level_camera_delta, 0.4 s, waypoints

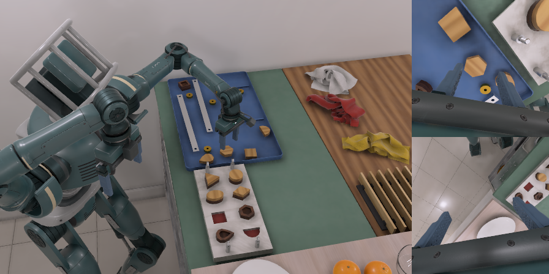R -196 796 728, 0 100 0, 47 0 88, 110. L 92 1154 1220, 0 100 -1, -69 -1 -72, 61. Base. Camera 1239, 0 68 73, 100 0 0

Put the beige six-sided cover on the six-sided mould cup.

R500501500 L496538518501505500500 B500500500
